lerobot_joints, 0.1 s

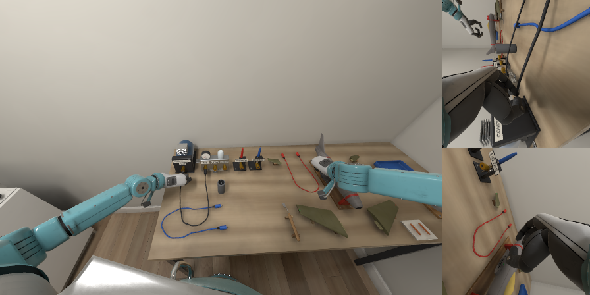R joints 94 49 -125 103 21 -50 60, 547 -306 143, 26 -43 -86, 90 42 6, 8, tips 18 31 106, 18 64 107, 6 43 74. L joints 6 48 -30 97 66 -20 -82, 476 282 41, 70 14 -71, -24 97 -5, 0, tips 17 -35 106, 19 -54 108, 7 -44 66. Torso joints 429. Base. Head 12 44. Camera 114 17 639, 70 15 -70, 21 -98 0
{"right_j1.pos": 94.1, "right_j2.pos": 49.2, "right_j3.pos": -124.6, "right_j4.pos": 102.9, "right_j5.pos": 20.8, "right_j6.pos": -49.6, "right_j7.pos": 60.4, "right_grip.pos": 8, "right_thumb_x.pos": 17.5, "right_thumb_y.pos": 30.6, "right_thumb_z.pos": 106.3, "right_index_x.pos": 17.8, "right_index_y.pos": 63.8, "right_index_z.pos": 107.5, "right_middle_x.pos": 6.0, "right_middle_y.pos": 43.3, "right_middle_z.pos": 74.4, "left_j1.pos": 6.4, "left_j2.pos": 48.2, "left_j3.pos": -29.6, "left_j4.pos": 96.9, "left_j5.pos": 65.8, "left_j6.pos": -20.4, "left_j7.pos": -81.8, "left_grip.pos": 0, "left_thumb_x.pos": 17.4, "left_thumb_y.pos": -35.4, "left_thumb_z.pos": 106.3, "left_index_x.pos": 19.1, "left_index_y.pos": -54.1, "left_index_z.pos": 108.2, "left_middle_x.pos": 6.7, "left_middle_y.pos": -44.1, "left_middle_z.pos": 65.7, "t1.pos": 428.6, "forward.pos": 0.0, "left.pos": 0.0, "turn_left.pos": 0.0, "pan.pos": 12.1, "tilt.pos": 44.1}

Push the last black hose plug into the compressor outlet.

{"right_j1.pos": 94.1, "right_j2.pos": 49.1, "right_j3.pos": -124.5, "right_j4.pos": 102.7, "right_j5.pos": 20.9, "right_j6.pos": -49.6, "right_j7.pos": 60.3, "right_grip.pos": 8, "right_thumb_x.pos": 18.3, "right_thumb_y.pos": 29.8, "right_thumb_z.pos": 106.0, "right_index_x.pos": 17.1, "right_index_y.pos": 63.6, "right_index_z.pos": 107.6, "right_middle_x.pos": 5.9, "right_middle_y.pos": 43.4, "right_middle_z.pos": 74.6, "left_j1.pos": 8.0, "left_j2.pos": 48.2, "left_j3.pos": -30.6, "left_j4.pos": 95.4, "left_j5.pos": 67.8, "left_j6.pos": -20.4, "left_j7.pos": -83.3, "left_grip.pos": 0, "left_thumb_x.pos": 18.2, "left_thumb_y.pos": -38.7, "left_thumb_z.pos": 104.4, "left_index_x.pos": 19.7, "left_index_y.pos": -50.6, "left_index_z.pos": 106.2, "left_middle_x.pos": 6.7, "left_middle_y.pos": -44.1, "left_middle_z.pos": 65.9, "t1.pos": 428.6, "forward.pos": 0.0, "left.pos": 0.0, "turn_left.pos": 0.0, "pan.pos": 12.0, "tilt.pos": 44.1}
